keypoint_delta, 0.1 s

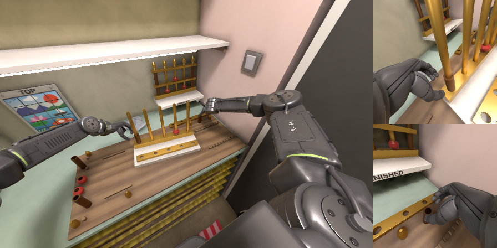R 102 496 658, -42 87 27, 53 0 85, 35, tips 13 16 105, 20 64 106, 5 63 105, -8 34 56, -18 33 50. L -289 473 438, 41 91 0, -4 2 -100, 33, tips 13 -16 104, 20 -62 105, 6 -62 105, -8 -34 55, -18 -33 50. Base. Camera 591, 0 67 74, 100 0 0

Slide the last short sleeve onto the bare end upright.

R499503500497501497502501504t500500500i500500500m500500500r500500500l500500500 L500500500500500505500500496t500499500i500500500m500500500r500500499l500500500 B500500500
